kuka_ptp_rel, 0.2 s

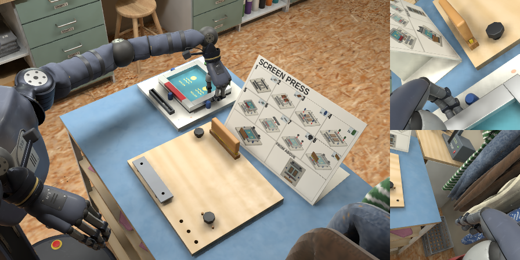R joints 121 59 -67 132 -80 105 -106, 362 -200 1199, 0 0 -100, 100 0 0, 96, tips 15 -12 123, 21 106 124, 4 106 125, -13 107 122, -28 104 102. L joints 70 61 -59 42 99 -84 -67, 552 572 910, -15 9 -98, -69 71 17, 20, tips 16 -29 124, 23 -64 125, 6 -64 125, -10 -43 56, -22 -41 51. Torso joints 662. Base. Camera 659 -585 1933, -10 68 -72, 99 15 0

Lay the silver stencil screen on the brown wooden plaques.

L: PTP_REL {A1 -0.12, A2 -0.12, A3 0.13, A4 -0.31, A5 0.13, A6 0.15, A7 -0.13}
L: GRIP(4.3)
L: SET_thumb({thumb_x -0.6, thumb_y 7.6, thumb_z 4.6})
L: SET_index({index_x 0.6, index_y -4.2, index_z 1.5})
L: SET_middle({middle_x 0.8, middle_y -4.1, middle_z 2.3})
